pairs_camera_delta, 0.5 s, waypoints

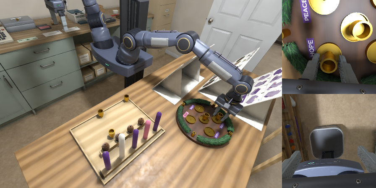R -441 -376 775, -9 71 70, -71 -53 46, 110. L 427 121 773, -8 72 69, -62 -58 52, 36. Base. Camera 643, 9 -71 -69

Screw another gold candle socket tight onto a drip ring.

R: position x=+0 y=+0 z=+0 rotation rx=-0.1 ry=+0.0 rz=+0.0 | L: position x=+0 y=-1 z=-1 rotation rx=+5.5 ry=-43.9 rz=-42.0 | base forward=+0 left=+0 turn_left=+0.0
